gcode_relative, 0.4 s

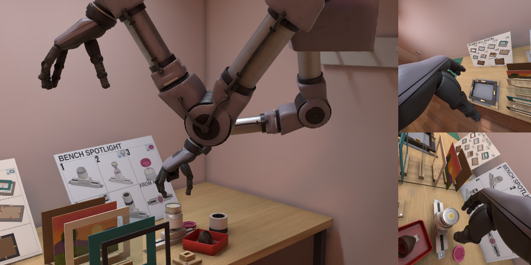R 386 -371 155, -2 -5 -100, 98 20 -3, 57, tips 15 10 124, 24 82 126, 5 82 125, -12 42 59, -28 39 54. L 511 93 534, 0 0 -100, -100 0 0, 96, tips 15 12 123, 26 -105 124, 5 -106 125, -16 -106 122, -40 -102 103. Base. Camera 119 1152 632, 12 -97 -19, -99 -13 -1

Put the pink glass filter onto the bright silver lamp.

T1 G91 G1 X-16.3 Y-78.5 Z-38.7 A1.6 B-0.5 C-3.0 S61.0
T1 M100 (thumb) 0.0 0.9 0.0
T1 M100 (ring) 0.2 -1.1 4.7
T1 M100 (little) 0.3 -1.0 3.7
